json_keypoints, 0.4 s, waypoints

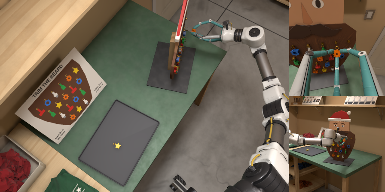R 670 -609 260, 84 41 -36, 21 -85 -48, 21, tips 0 -16 199, 15 8 199, -15 9 199. Base. Camera 195 87 1415, 31 -23 -93, -66 -75 -3
{"arm": {"points": [569.6, -658.4, 302.9, 666.0, -592.0, 269.4, 674.6, -626.9, 249.8], "thumb": [0.0, -16.2, 198.6], "index": [14.6, 8.4, 198.9], "middle": [-15.0, 9.2, 198.8]}, "base": [0.0, 0.0, 0.000]}

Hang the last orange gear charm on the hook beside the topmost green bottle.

{"arm": {"points": [571.4, -659.0, 303.8, 670.6, -600.5, 267.7, 676.0, -622.9, 255.5], "thumb": [0.0, -6.1, 195.1], "index": [1.4, -0.2, 193.9], "middle": [-2.2, 1.4, 194.0]}, "base": [0.1, -0.1, 0.000]}
